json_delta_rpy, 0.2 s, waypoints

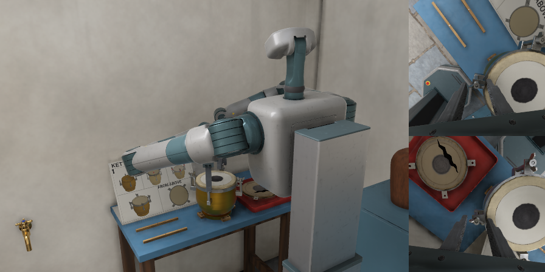R 654 -90 205, 0 0 -100, -54 84 0, 46. L 484 84 205, 0 0 -100, 88 -48 0, 46. Base. Camera -806 794 950, 83 -45 -33, -48 -88 -3

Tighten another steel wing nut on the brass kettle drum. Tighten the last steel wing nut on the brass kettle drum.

{"right": {"position": {"x": -0.1, "y": -0.8, "z": 0.6}, "rotation": {"roll": 0.0, "pitch": 0.1, "yaw": -19.1}, "grip": 0.23}, "left": {"position": {"x": 0.6, "y": 0.4, "z": -0.5}, "rotation": {"roll": 0.0, "pitch": 0.1, "yaw": -18.2}, "grip": 0.24}, "base": {"forward": 0.3, "left": -0.7, "turn_left": 0.0}}
